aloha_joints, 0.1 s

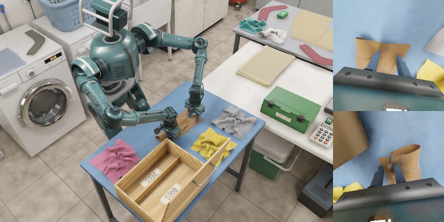R joints 84 18 -109 86 86 -69 -19, 458 -50 817, -1 1 -100, -100 3 1, 28. L joints 81 37 -105 95 82 -71 -30, 456 162 817, -2 -1 -100, 100 -1 -2, 44. Torso joints 399. Base. Camera 1140 -798 2084, -48 51 -72, 75 66 -4
[1.416, 0.644, -1.836, 1.661, 1.427, -1.232, -0.526, 0.40, 1.459, 0.317, -1.898, 1.508, 1.498, -1.202, -0.324, 0.25, 0.399, 0.000, 0.000, 0.000]

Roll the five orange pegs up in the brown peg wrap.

[1.412, 0.649, -1.838, 1.669, 1.415, -1.219, -0.520, 0.35, 1.457, 0.316, -1.898, 1.505, 1.497, -1.200, -0.323, 0.25, 0.398, 0.000, 0.000, 0.000]
